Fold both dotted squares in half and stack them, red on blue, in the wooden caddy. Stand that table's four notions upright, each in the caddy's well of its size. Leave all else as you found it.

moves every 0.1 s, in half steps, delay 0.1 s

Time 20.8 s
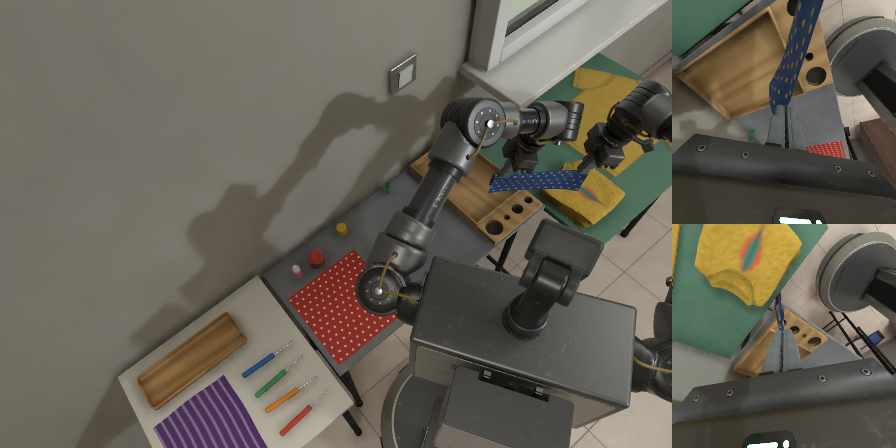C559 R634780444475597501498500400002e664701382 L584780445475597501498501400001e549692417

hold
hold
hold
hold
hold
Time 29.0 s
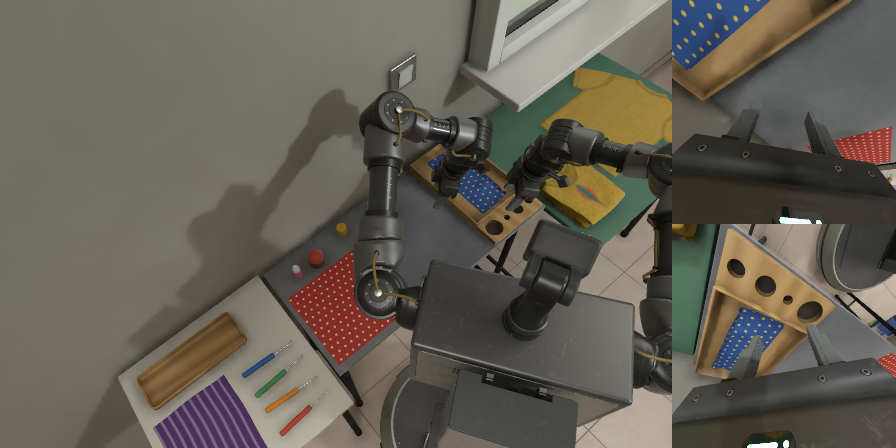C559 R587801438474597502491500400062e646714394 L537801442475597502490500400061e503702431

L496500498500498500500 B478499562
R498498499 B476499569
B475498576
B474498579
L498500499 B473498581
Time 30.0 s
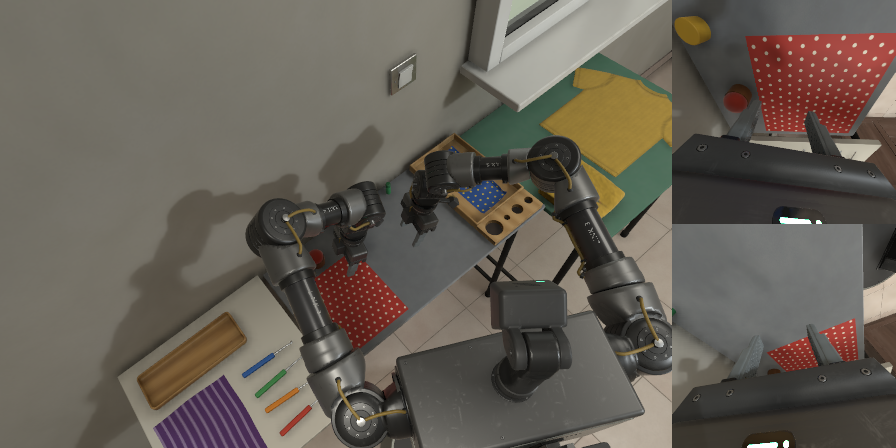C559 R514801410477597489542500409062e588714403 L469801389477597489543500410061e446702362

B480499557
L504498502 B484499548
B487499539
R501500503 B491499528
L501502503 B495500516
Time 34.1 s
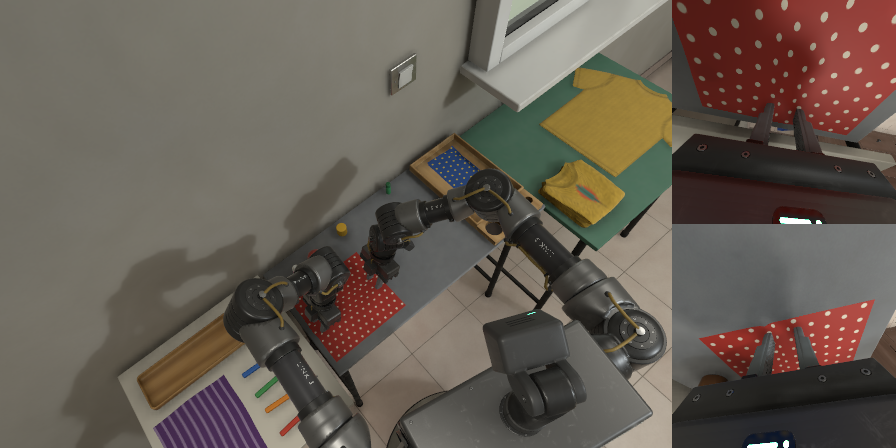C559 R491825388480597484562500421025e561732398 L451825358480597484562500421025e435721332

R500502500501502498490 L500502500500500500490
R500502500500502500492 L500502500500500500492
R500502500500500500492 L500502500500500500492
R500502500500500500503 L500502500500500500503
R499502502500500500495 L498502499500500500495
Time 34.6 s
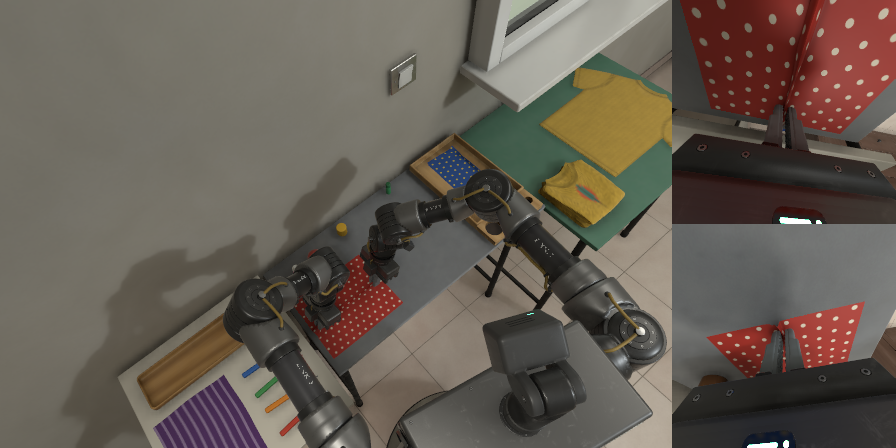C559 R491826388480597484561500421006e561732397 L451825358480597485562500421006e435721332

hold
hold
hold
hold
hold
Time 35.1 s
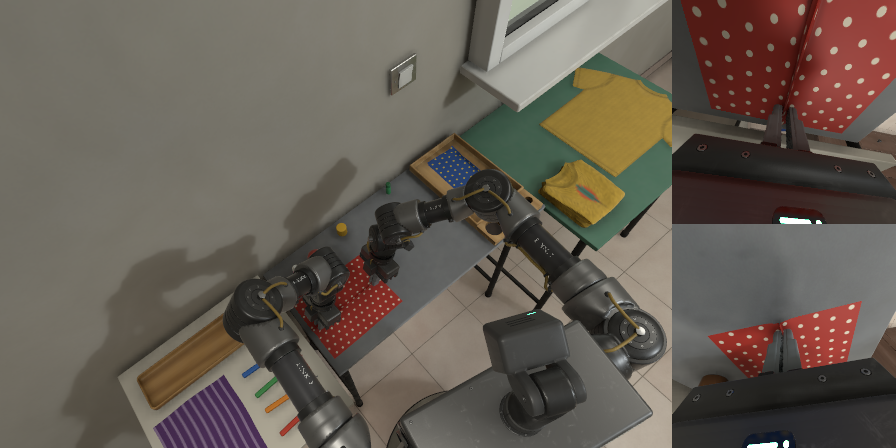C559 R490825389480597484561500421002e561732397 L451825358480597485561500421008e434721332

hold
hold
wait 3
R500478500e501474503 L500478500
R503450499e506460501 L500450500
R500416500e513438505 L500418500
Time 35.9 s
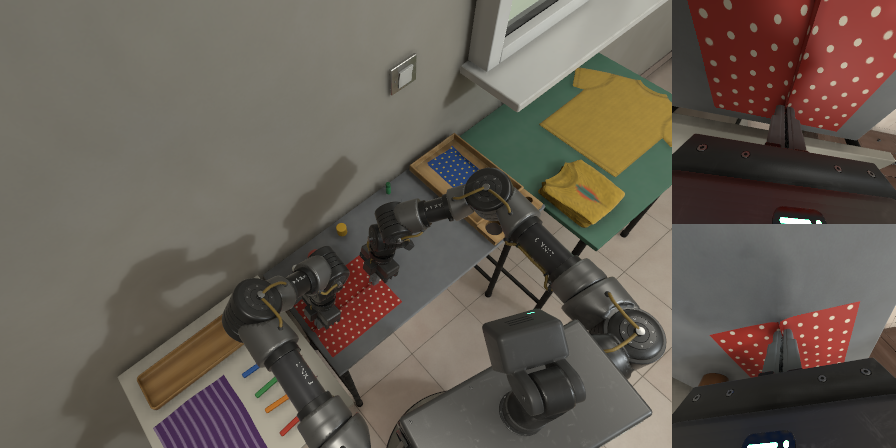C559 R490823389480597485561500421002e561731397 L451823358480597485562500421001e434720331

R502400496 L501400498
R499390497500502500500 L498390499500504500500
R501390494500506500500 L495390502500506500500e514404473
R501390485498514499500 L486392506497514501500e523396471
R501394476498522499500 L479392510497522501500e521406468
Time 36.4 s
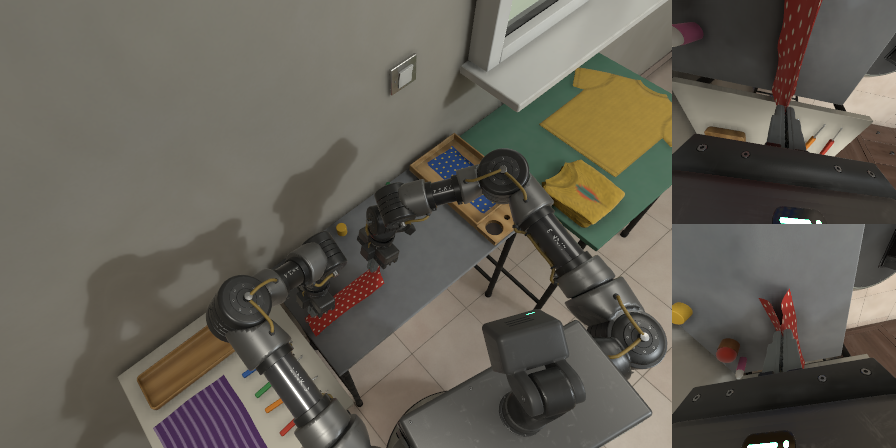C559 R490798388479597486559501419002e564714398 L450798358480597486559500419001e434701326

R502410474500524500500 L478410512500524500500e510432467
R500436478501520498500 L480436508500520500500
R499466488501512498500 L487466504500512500500
hold
hold
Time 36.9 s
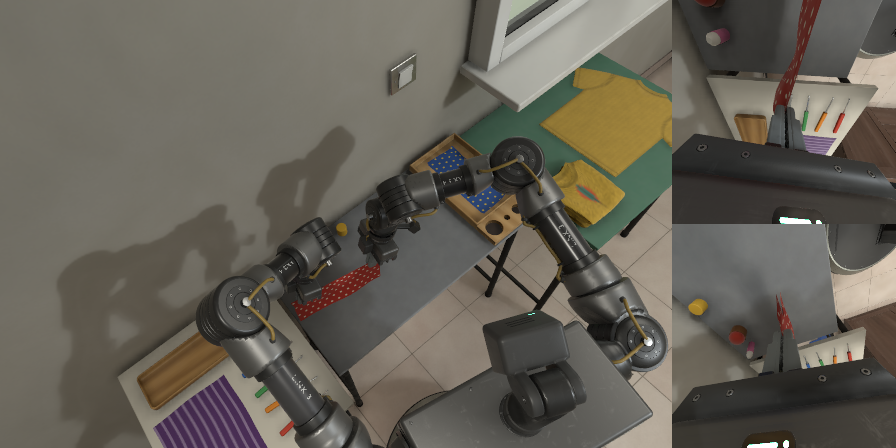C559 R491781383478597489546500411002e567702395 L446781360478597489546500411001e437685319

R500500500
hold
hold
R500500500 L500500500
hold
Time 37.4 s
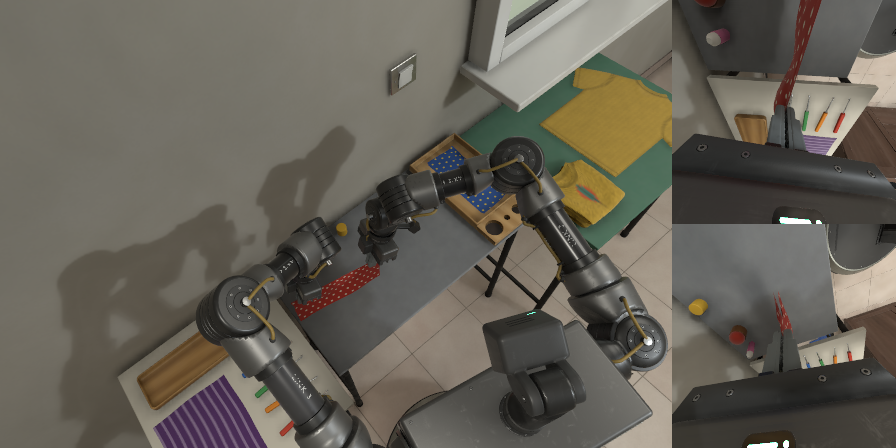C559 R491781383478597489546500411002e567702395 L446781360478597489546500411001e437685319

hold
hold
hold
hold
hold
B501500497
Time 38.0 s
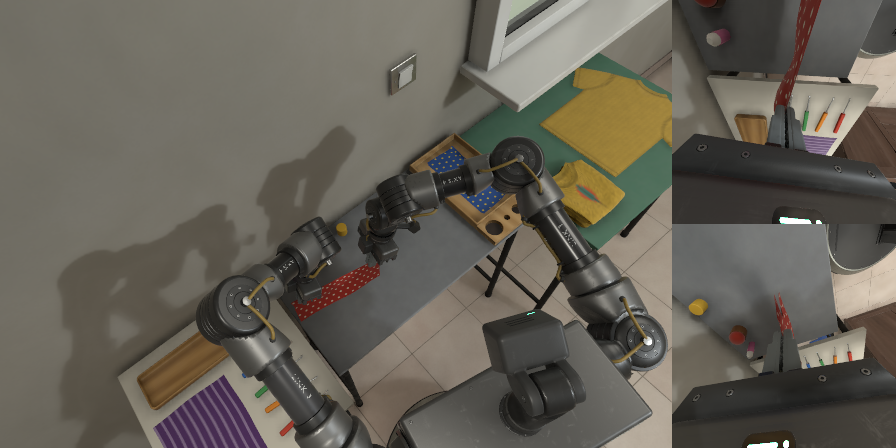C559 R491781383478597489546500411002e567702395 L446781360478597489546500411001e437685319

B504500489
B507500477
R503500504 B511500466
R504500504497502501500 L503500504499502502500 B514499455
L503500504 B518499445
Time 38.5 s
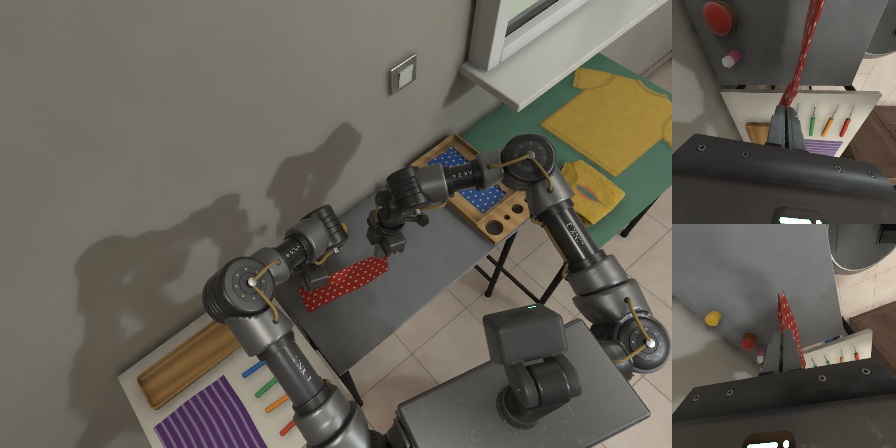C559 R497781390477597491539500408002e573702397 L451781371477597491539500408001e439685328

L503500504 B521499436
L503500504 B523499431
R502502501 B524498425
B525498420
B526498418
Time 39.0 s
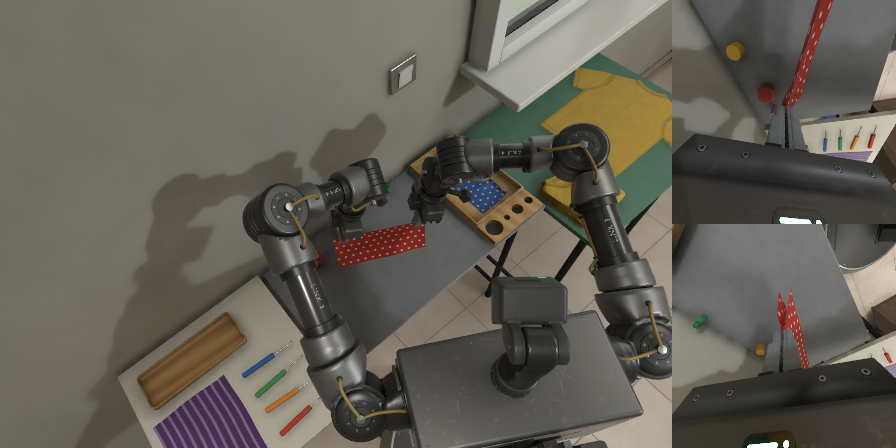C559 R525781412475597496515500401002e599703401 L476781405475597497515500401001e453685365

B527498418
B527498420
B526498422
B524498427
R501498498 B522498433
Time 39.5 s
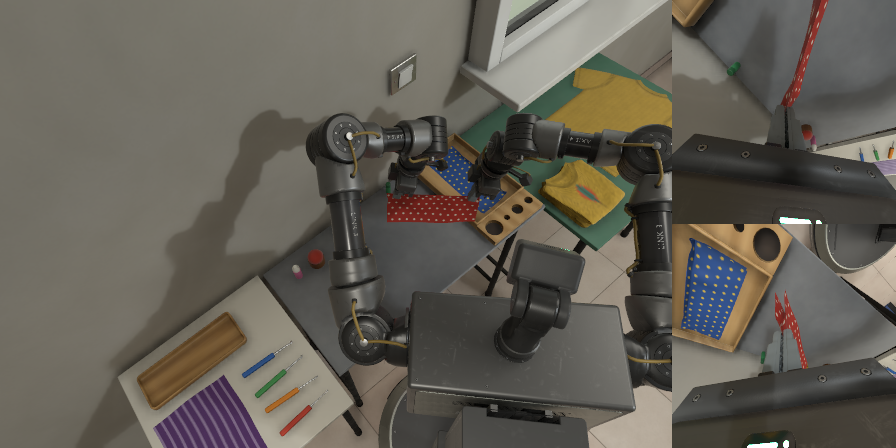C559 R563781429475597503486499401002e631703396 L514781436475597504485500401001e480685404

B519499442
R498498499501500498500 B516499450
B513499459
L496500498 B510499469
B506499482
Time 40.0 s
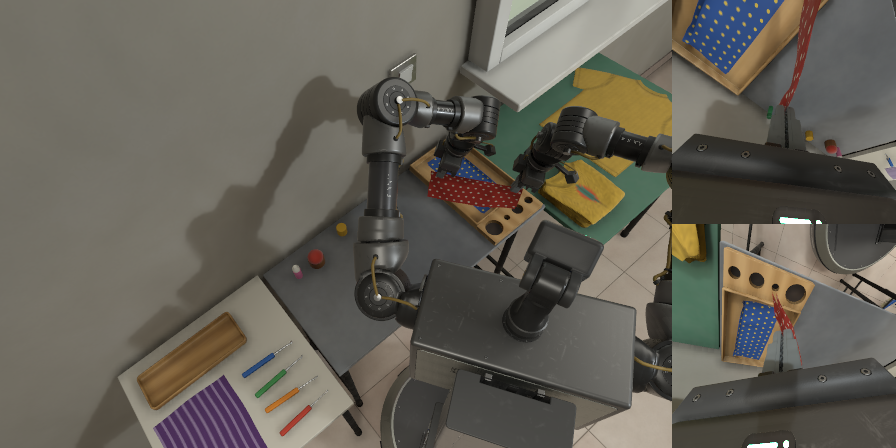C559 R590781433476597508467500406002e651702387 L543781449476597509467500406001e506685426

L496498498
R494498499 L495498497
hold
hold
hold
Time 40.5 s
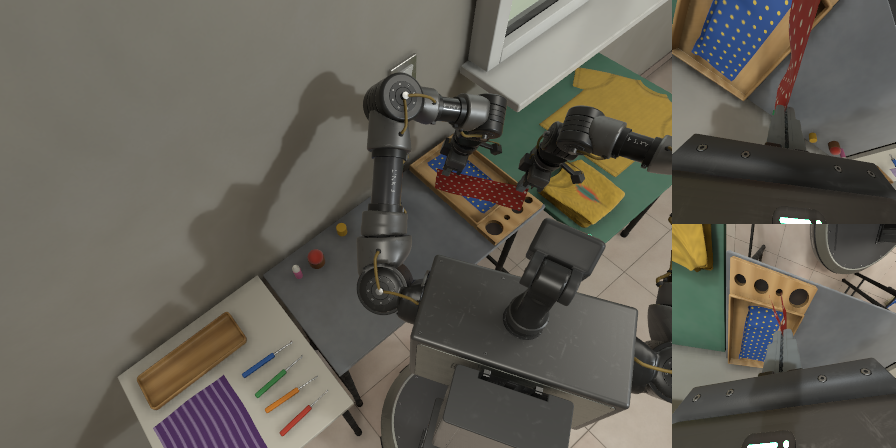C559 R592781433477597509465500406002e654702386 L545781450476597509465500406001e509685429

hold
R501500498
hold
hold
hold
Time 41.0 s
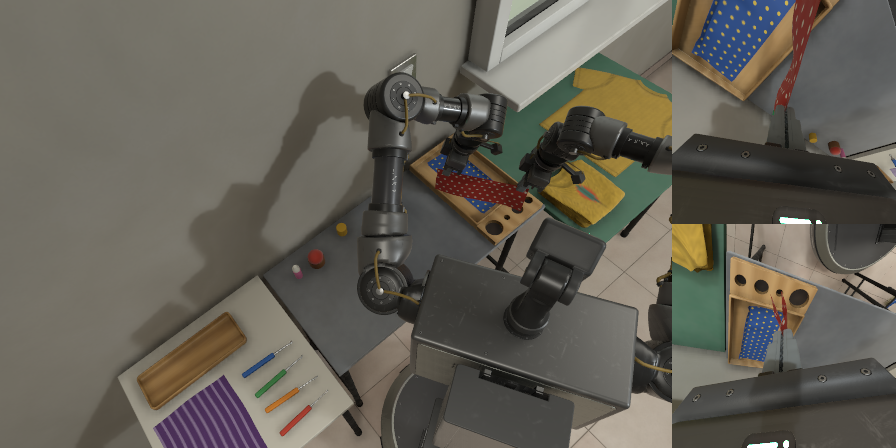C559 R592781433477597509465500406002e654702386 L545781450476597509465500406001e510685429

B500500500
hold
hold
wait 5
R474500503500508500500 L481500515500508500500
R445500506503518499500 L461500534503518499500
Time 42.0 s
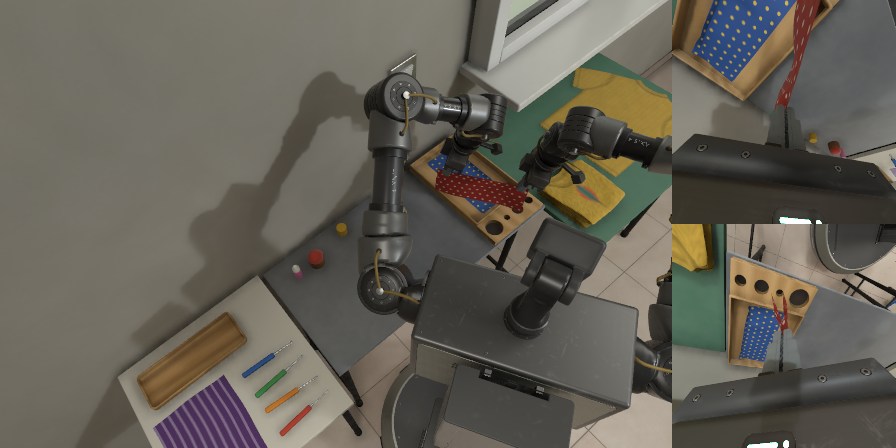C559 R592781433477597509465500406002e654702386 L546781450476597509465500406001e509685429

R414500510503526499500 L438500552503526499500
R396500515504532497500 L426500563503532499500
R394502516503536499500 L425502569502536496500
R402508516503536499500 L434508568504536497500
R436526517505534498500 L468526564504534497500e461532514
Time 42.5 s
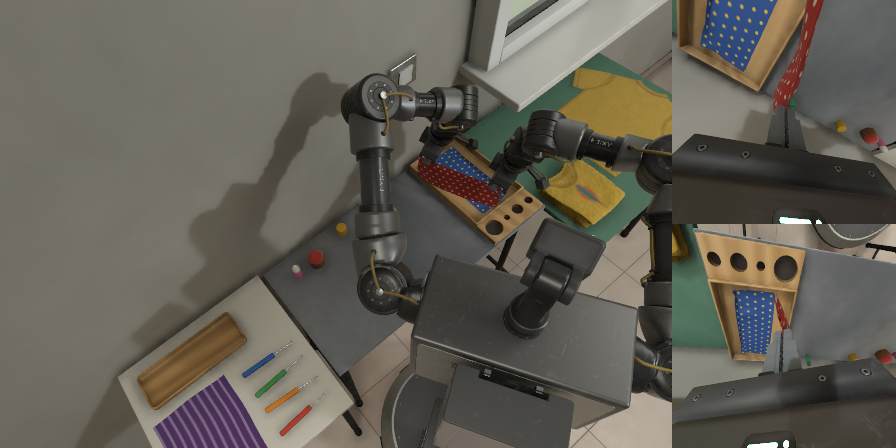C559 R572781436480597515445502416002e636704391 L531781463480597515445502417001e496686429

R471544517505532498500 L503544560504532500500e495548524
R503558517504528497500 L532556552503526499500e520556528
R519562516503522499500 L545562545504522497500e524562528
R521560515504518497500 L545560536504518496500e523560525
R521554515504514497500 L538554531504514496500
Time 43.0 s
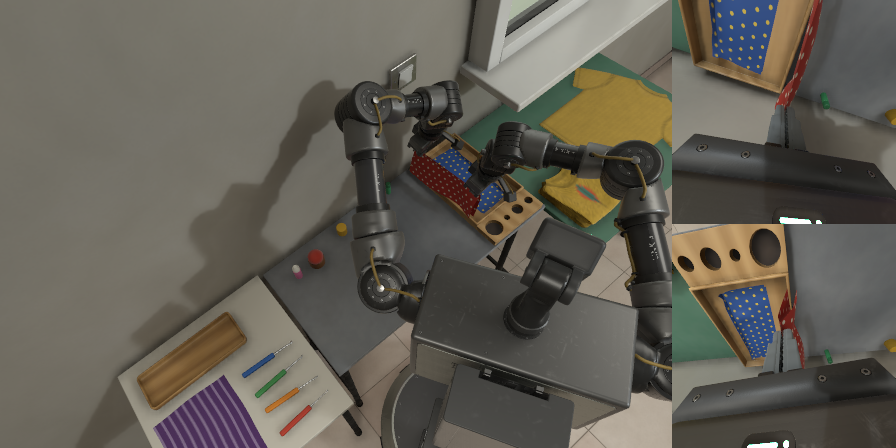C559 R565792440487597522425505434002e625712394 L532792477486597522426504433001e494697435

R529546519503508495500 L541544530504508496500
R538536526504504496500e510518503 L545536531504504496500
R546532532e513512502 L548532533
R545530534 L545532534504502497500
R544532533501500498500 L543534535
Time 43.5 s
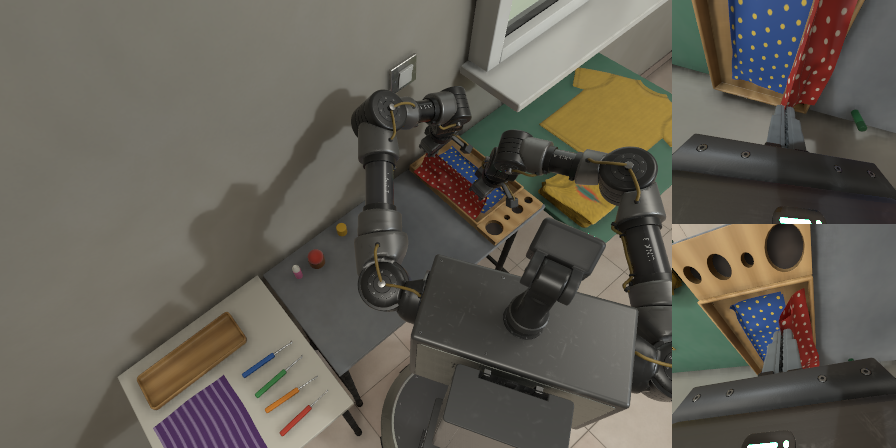C559 R573803446492596526421509439002e627718395 L542803485491596525422509439001e503708438

R540536531 L540536531
R538538531 L539536529501500498500
R537536528 L537536528
R535534524 L534534526
R531532522 L530534524
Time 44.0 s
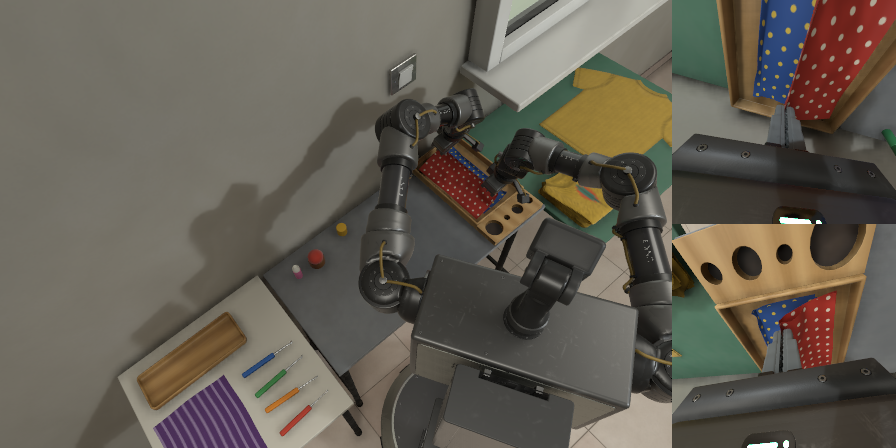C559 R583812454492596526422510439002e629725395 L552812493492596526422510439001e516717439

R528532521 L526532520
R524530519 L524530519
R521528515 L521526515
R516524513 L518524513
R510514507 L509514509
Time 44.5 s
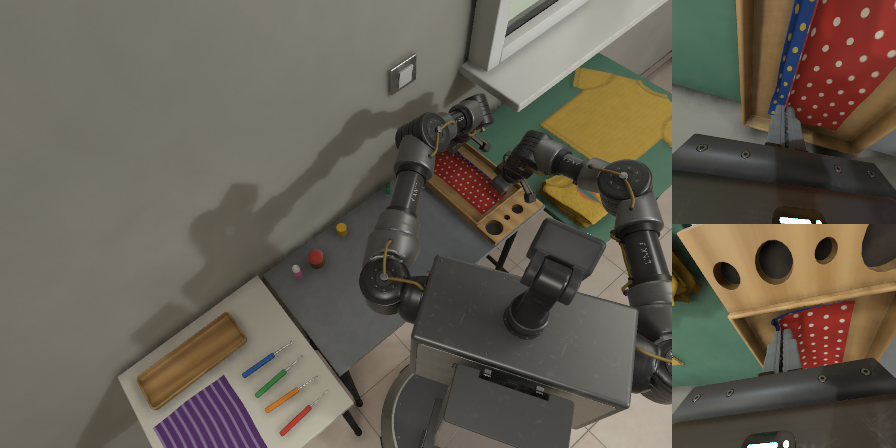C559 R590820459492596526421510439002e630731396 L559820498493596526421510439001e527727438

hold
R500498500501500498500 L500498500
hold
hold
hold
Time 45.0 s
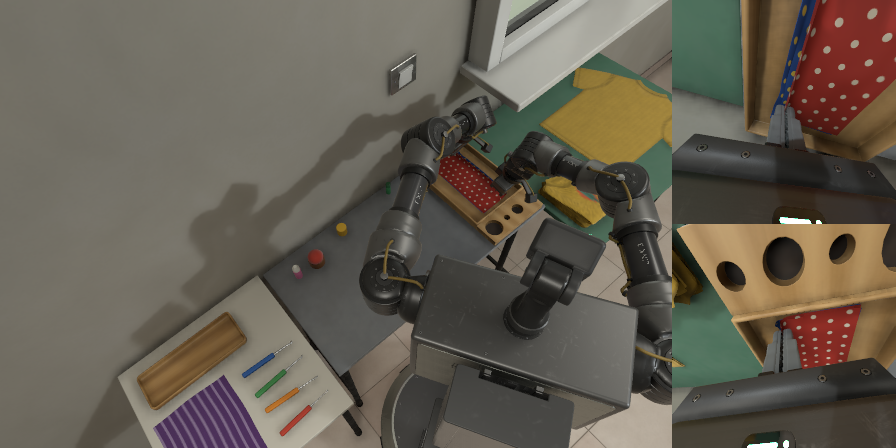C559 R591822460493596526422511439002e630732396 L560822500493596526421511439001e530730437

hold
hold
R500500500500500500524 L500500500500500500524
hold
hold
hold
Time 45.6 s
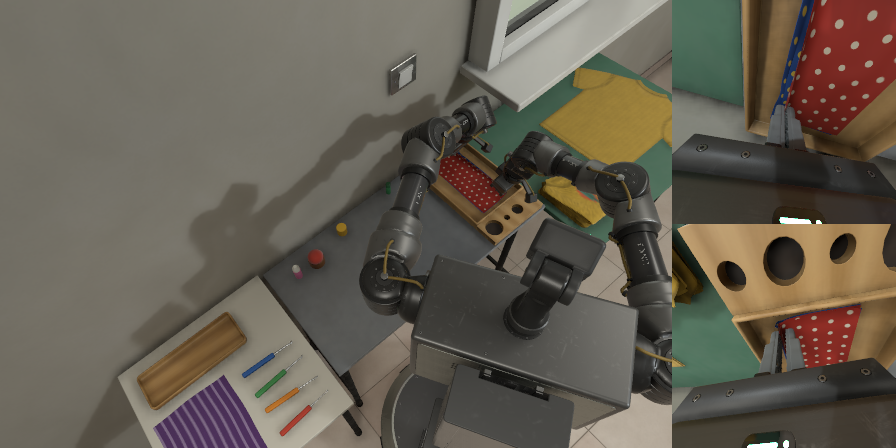C559 R591822460493596526422511439015e630733396 L560822500493596526422510439001e530730437

hold
hold
R501496498 L500496500
R501478498 L500478500
R499456497 L497456496
R491436478 L492434476
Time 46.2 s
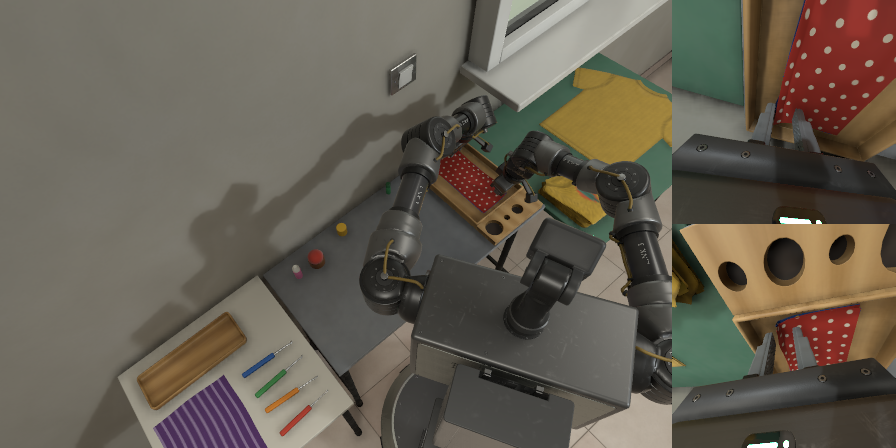C559 R591821460493596526422511439026e630732396 L560821500493596526421510439025e530729437

R486428453500502500503e533438492 L485426450
R500434433499510502500 L487430428498504499500
R522446426499518502507 L492440413494506499500
R551468434496528503500 L505458411489510499500
R571484444496534504504 L516470414487512498500
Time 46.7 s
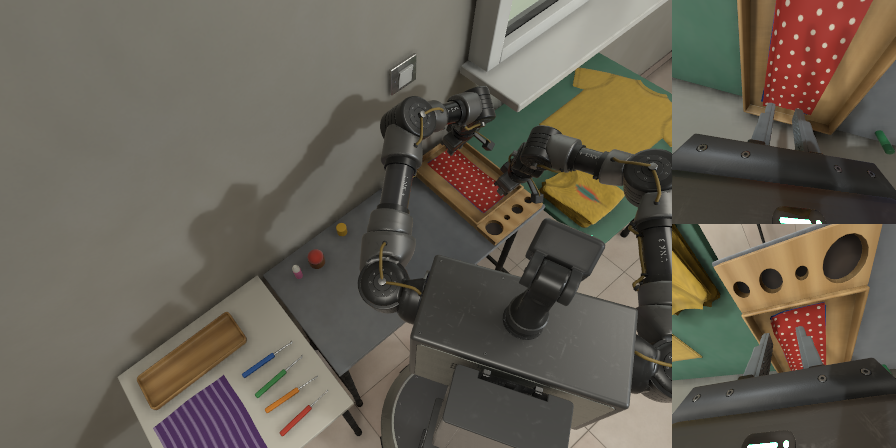C559 R591805449494596527418510444033e640719393 L558805487494597525420510441025e517711438

R579494450496538504500 L523480420486512497500
R579496450496540504505e571494475 L521480423486512497500
R579496450496540504500e571490471 L520480420485512499500
R579494450496538504505 L520478420485512499500
R580494448496538504500 L521480419485512499500
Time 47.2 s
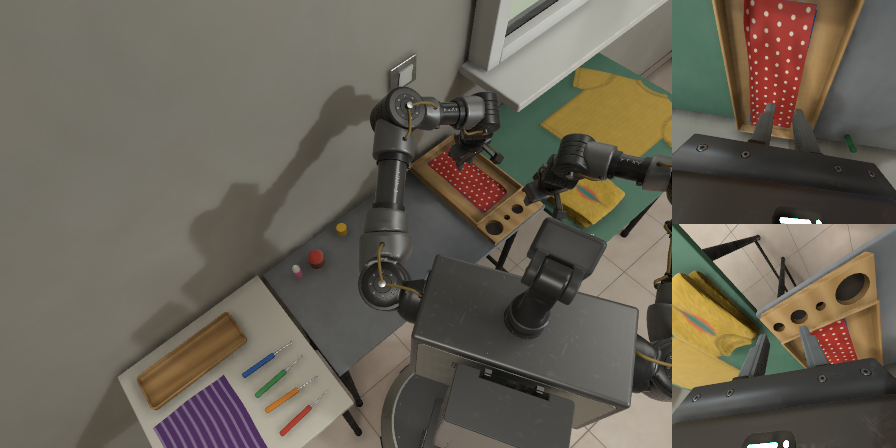C559 R610802435499597525404506473042e659717387 L562798467498599516415506448025e512704437

R579492450497538505504 L522480421485512499500
R579494450497538505500e565478456 L521480423485512499500
R575494453497536505500e556470456 L520480425487512498500
R561494459498530504500 L515484436489510499500
R544496471499522502500 L511486452491508500500
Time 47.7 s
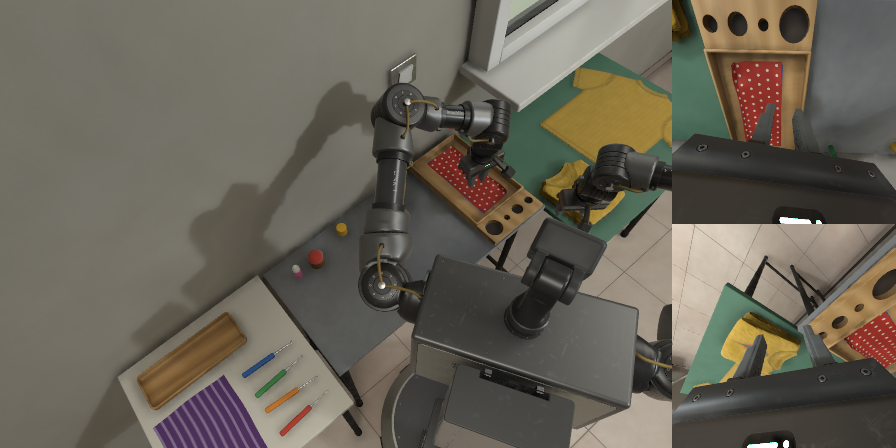C559 R630801423502597523400501505051e676713377 L568793447500600504410501457025e512700435

R525498486499512502500 L505494476
R511500496497506501503 L504498493
L500500500
hold
R498498499
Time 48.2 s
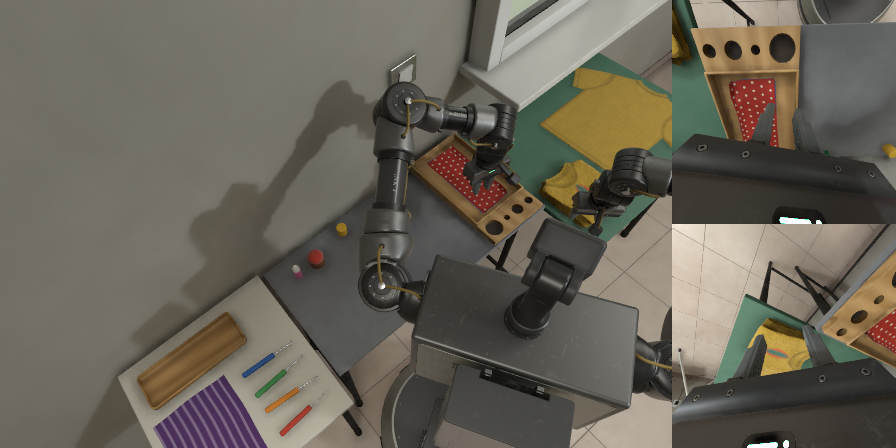C559 R636800419503598522401500516051e681713373 L569791441500600500408500460025e513698435

hold
hold
hold
R500500500 B500500502
B499500508
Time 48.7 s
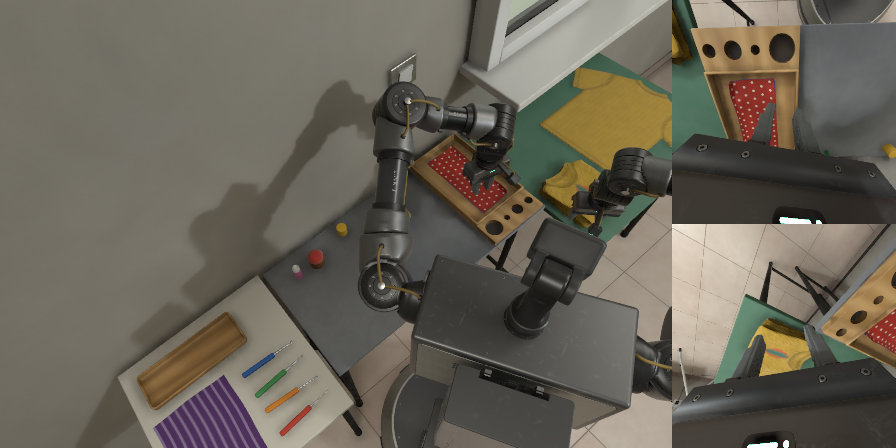C559 R636800419503598522401500516054e681713373 L569791441500600500408500460025e513698435

B498500517
B498500528
L496500500 B497500537
R496500503 B496500547
B495500555
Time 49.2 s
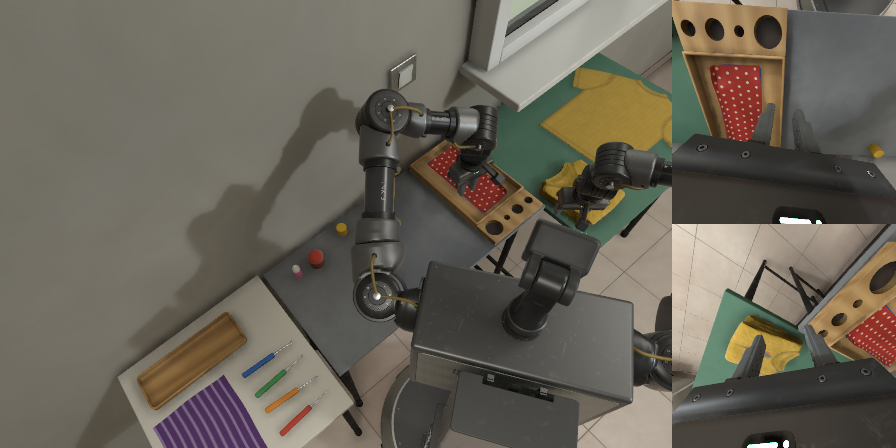C559 R625800425501598522400500507054e676713381 L557791440500600500412500452025e503698430

B494500563
R498498499 B494500568
R498498499 L498500499 B493500574
L498500499 B493499579
R498500499 B493499581
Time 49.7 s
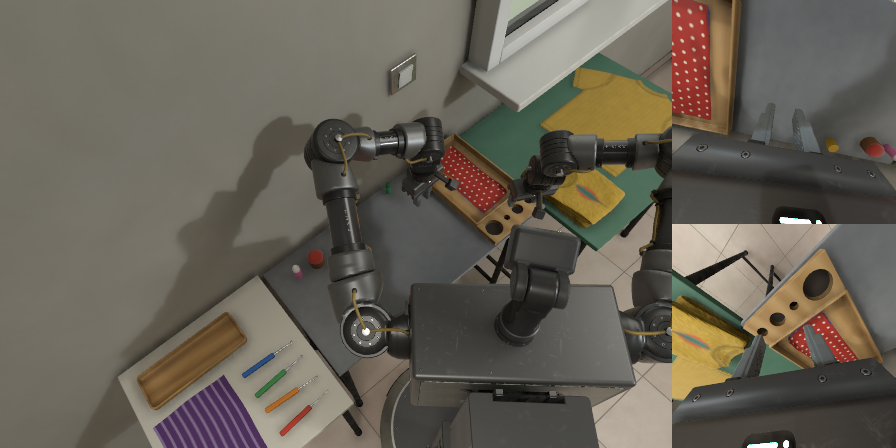C559 R593800435496598521401500483054e655713404 L524791434500600500426500433025e475698412

B493499583
B492499584
R501500498502498501500 B492499584
L499498497 B492499582
B493499579
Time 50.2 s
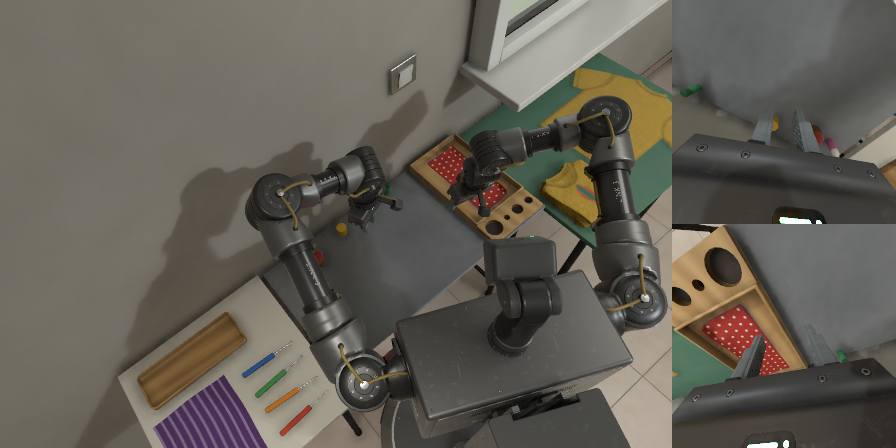C559 R552800437489597520412500453054e620713426 L486791414500600500450500413025e447699379

B493499575
B494499570
L502500501 B495500564
R502498501 B495500556
B495500549
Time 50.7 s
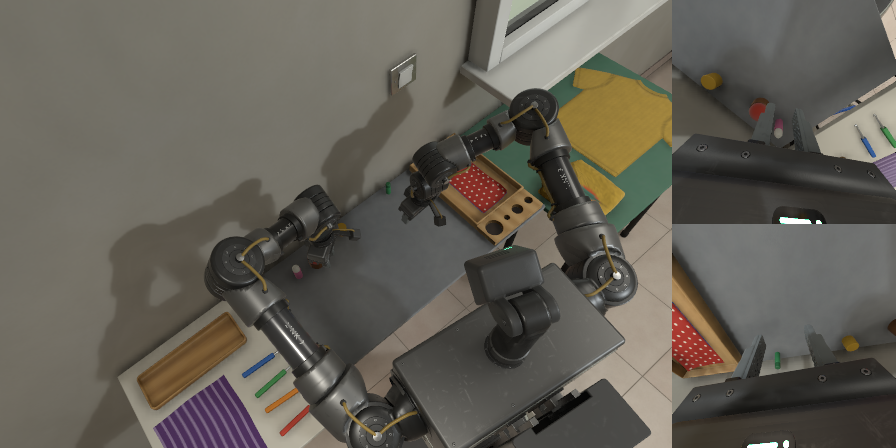C559 R519800428485597517426500432054e586713435 L460791390500600500474500404025e431698344

B496500541
L502498501 B498500531
R502500501500502500500 B499500521
L503500504 B499500511
R504500502
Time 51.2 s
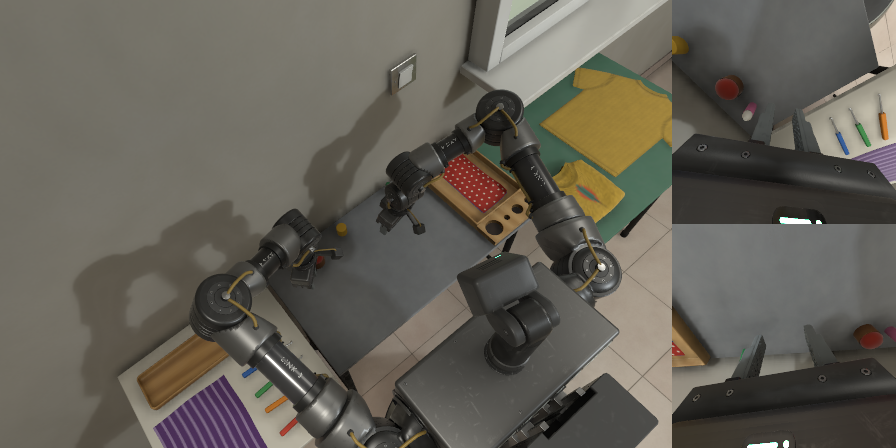C559 R504800422483597515434500425054e568713436 L451791376500600500485500401025e426698326

hold
hold
L500500500
hold
hold
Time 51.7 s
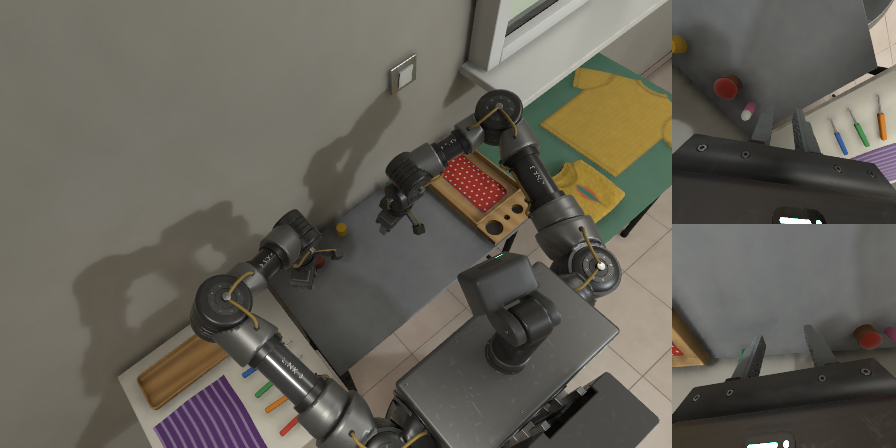C559 R504800422483597515434500424054e567713436 L451791376500600500485500401025e426698325

hold
R481500506 L501500471500502500500
R458500512502502501500 L502500443500504500500
R432502519502504501500 L500500411500508500500
R418502521504504502500 L500500393500508500500
R414502524503504504500 L500500384500508500500
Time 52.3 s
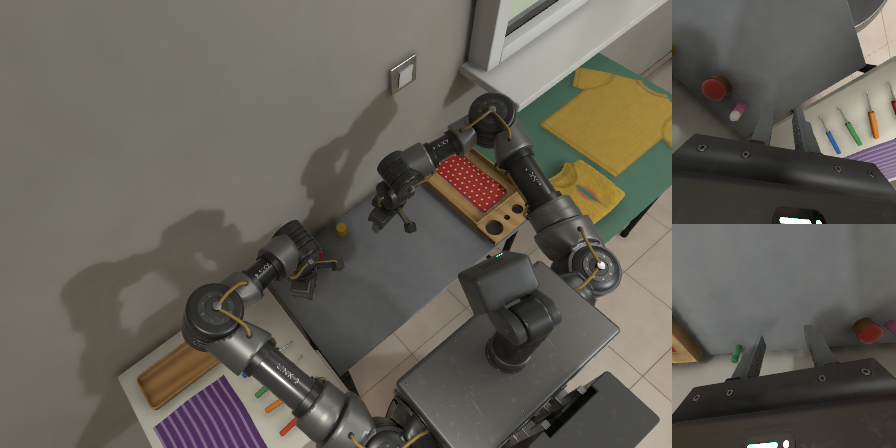C559 R497800424483597515433500425054e562714435 L452791367499600500483500402025e422698319

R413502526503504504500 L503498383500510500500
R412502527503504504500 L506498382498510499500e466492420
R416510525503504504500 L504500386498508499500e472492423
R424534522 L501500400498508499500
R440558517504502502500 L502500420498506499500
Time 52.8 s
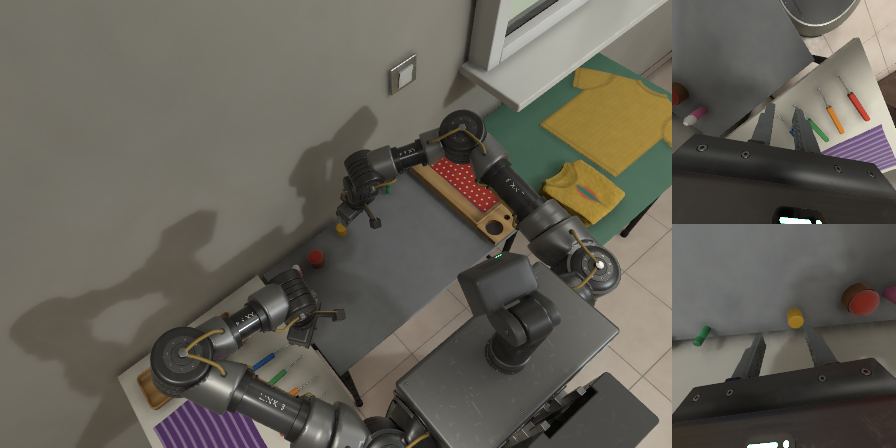C559 R475801431481597517431500428054e546717426 L452791338499600501475500403025e413696299

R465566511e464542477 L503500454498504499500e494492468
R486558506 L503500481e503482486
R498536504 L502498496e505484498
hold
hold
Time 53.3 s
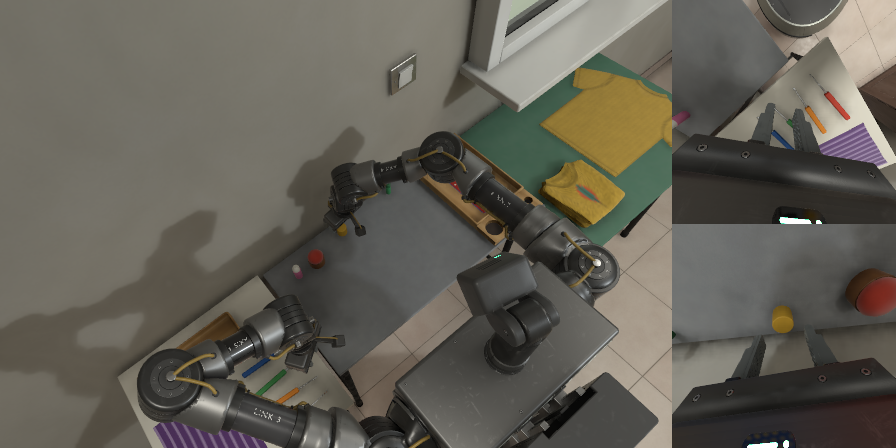C559 R467814433481596519430500428054e537726421 L452791327500600500472500404025e411694291

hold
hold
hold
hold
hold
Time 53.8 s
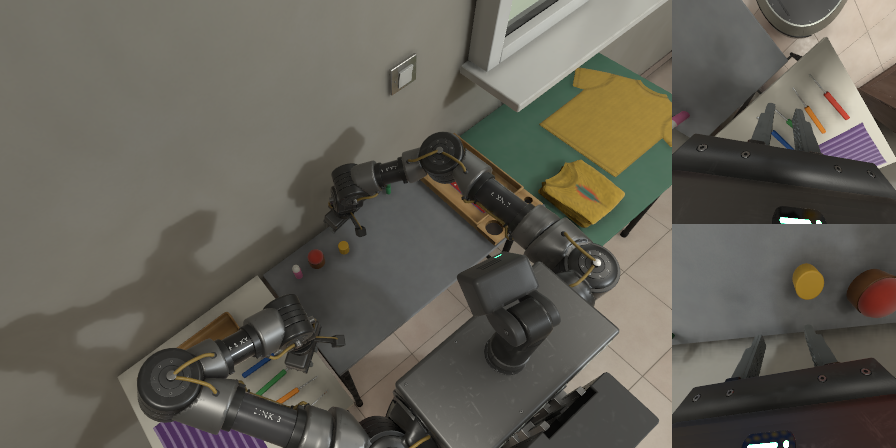C559 R467815433481596519430500428054e537726421 L452791327500600500472500404025e411694291

hold
hold
R503500481496496498500
R506500461496492496500
R507498438494488495500 L500500500
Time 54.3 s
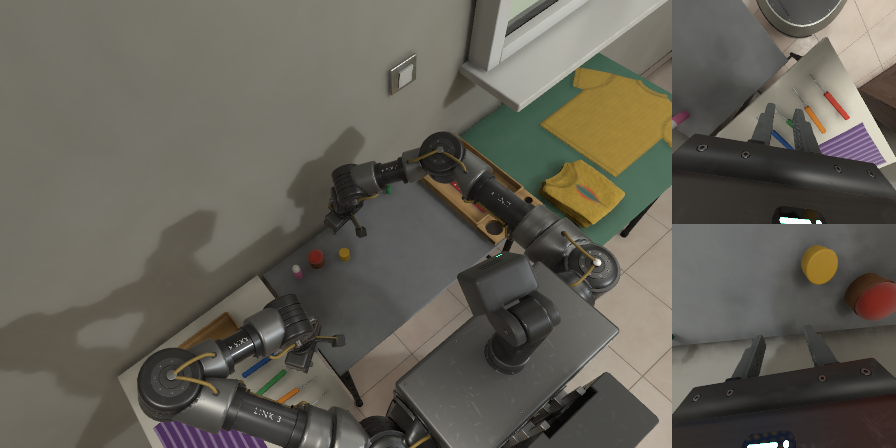C559 R467815431481597517431500427054e537726421 L452791327500600500472500404025e411694291

R508498430493488492500
R507500438495490493500
R504502457496492494500
R502504479
R502502492
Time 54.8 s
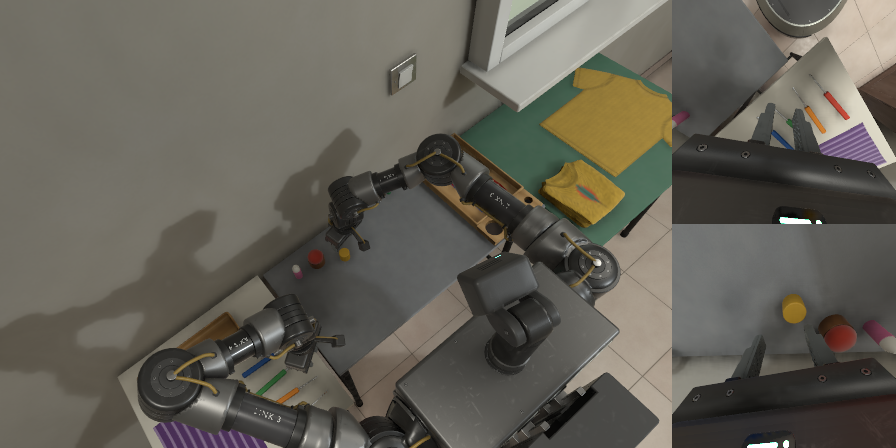C559 R469814417485598512438500421054e535726420 L452791327500600500472500404025e411694291

hold
hold
hold
R503502486
R503506472
R504516466
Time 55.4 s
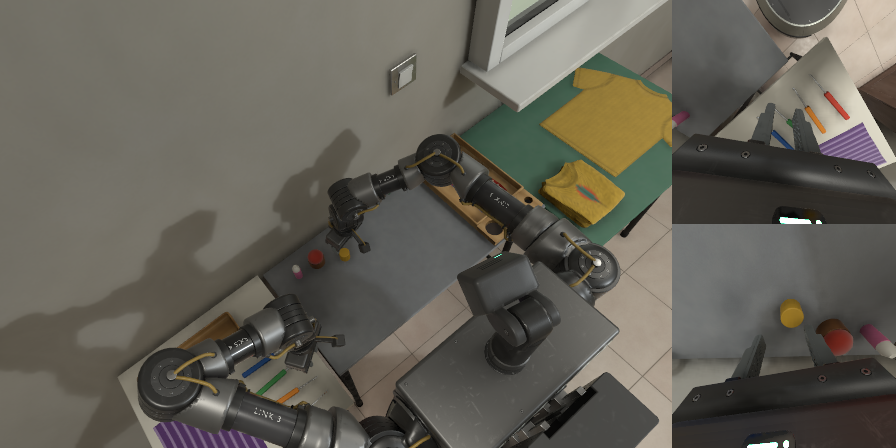C559 R469815415485598512438500421054e535726419 L452791327500600500472500404025e411694291

R502524474
R503530486e496514498
R501528494e496512498
R501518498
hold
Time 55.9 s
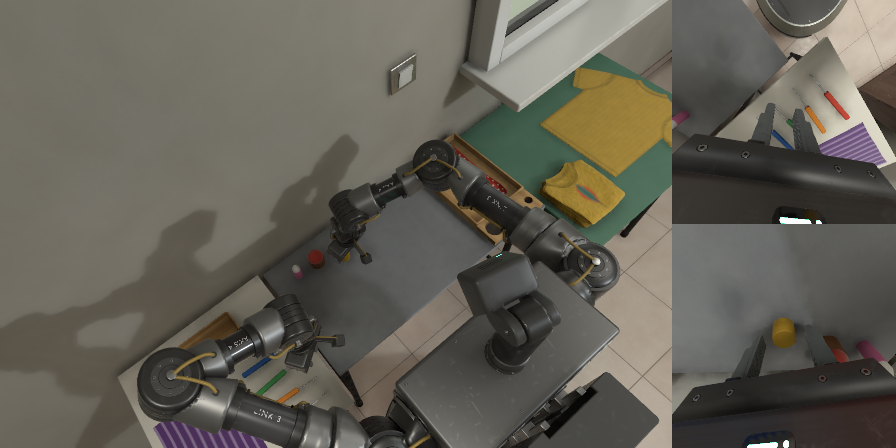C559 R469821411485598512438500421054e534729418 L452791327500600500472500404025e411694291

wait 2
R500500500500500500460
R500500500500500500460
R500500500500500500460
R500500500500500500460
R500500500500500500465
